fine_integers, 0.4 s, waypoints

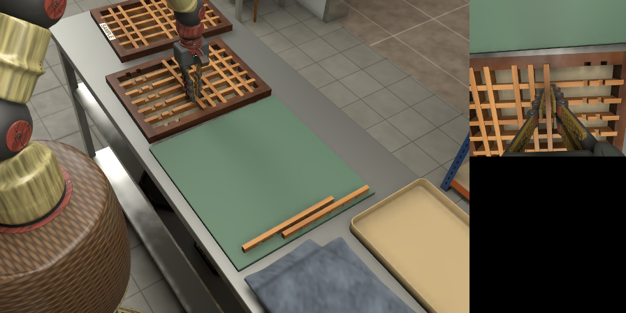R 650 154 46, -1 -3 -100, -95 32 0, 11. Base. Camera -195 -665 1056, 53 41 -74, 64 -77 3
64973,15407,4638,18207,-25255,319,1096,0,0,0

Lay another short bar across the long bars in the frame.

65012,15367,4613,18215,-25243,290,2596,4,3,1
